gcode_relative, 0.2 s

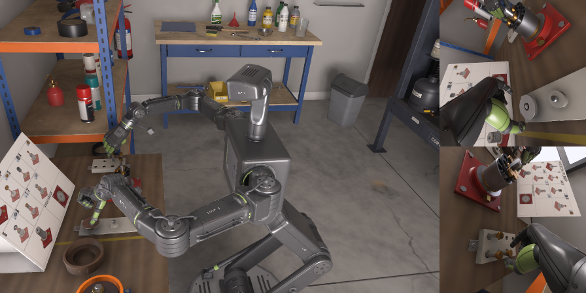R 553 -353 64, 34 -26 -90, 58 81 -1, 14, tips 15 27 124, 15 68 126, 6 43 74, -10 41 66, -21 39 59. L 606 29 66, 41 15 -90, -33 94 0, 47, tips 15 -5 125, 15 -89 126, 6 -44 75, -10 -40 66, -22 -39 60. Base. Camera 370 1039 992, -18 -82 -54, -98 17 6

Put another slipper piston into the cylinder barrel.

T1 G91 G1 X0.0 Y0.0 Z0.0 A0.0 B0.0 C0.0 S5.2
T1 M100 (thumb) -0.1 6.1 0.0
T1 M100 (index) 0.1 -6.9 0.0
T2 G91 G1 X0.0 Y0.0 Z0.0 A0.0 B0.0 C0.0 S46.7
